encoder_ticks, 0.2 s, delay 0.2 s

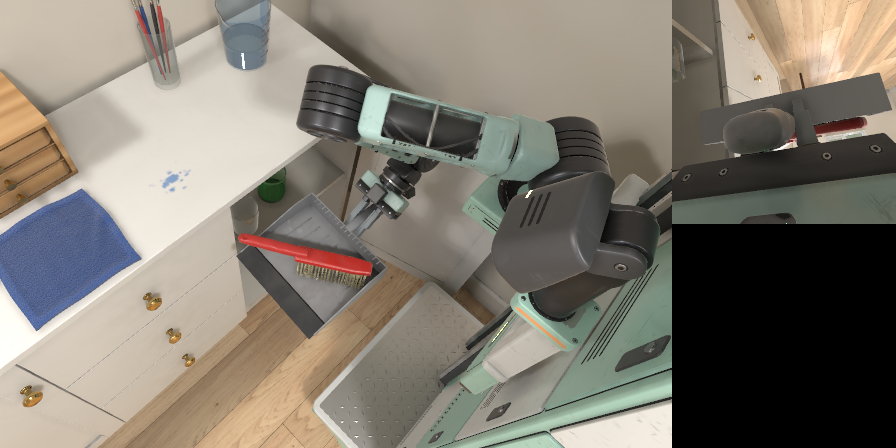R joints -38 80 -35 141 -63 -97 -14, 477 35 695, 5 76 -65, -100 7 0, 22. Torso joints 621. Camera 213 517 1621, 28 -43 -86, -72 -69 11
1612,2955,1646,3647,1332,940,1886,22,621

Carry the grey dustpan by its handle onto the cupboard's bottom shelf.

1621,2959,1647,3645,1325,925,1879,0,573
